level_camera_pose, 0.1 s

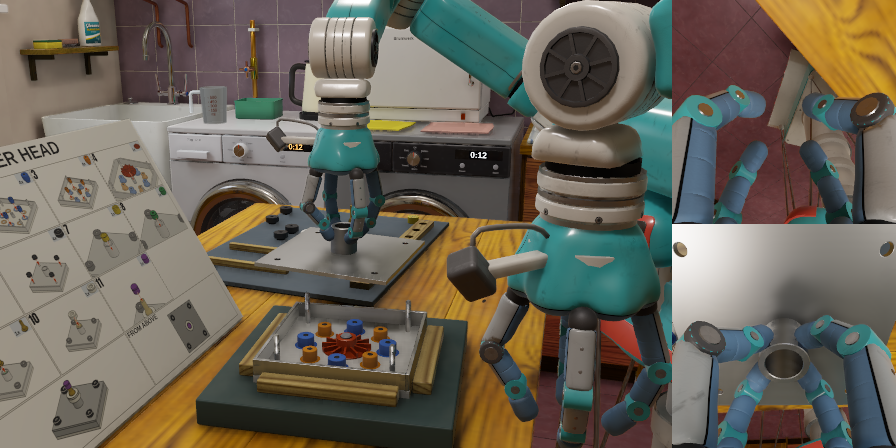R 7 241 827, -1 100 0, 92 0 39, 23, tips 0 -18 121, 18 0 122, 0 18 122, -18 0 122. L 146 237 404, -1 100 0, -96 -1 27, 38, tips 0 25 123, 25 0 123, 0 -26 123, -25 0 123. Base. Camera 383, 0 27 96, 100 1 0
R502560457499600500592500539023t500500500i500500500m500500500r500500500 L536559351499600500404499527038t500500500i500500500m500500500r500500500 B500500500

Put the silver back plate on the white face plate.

R502560443499600500589500546008t500534470i455500450m500455450r546500450 Li501500500r499500500
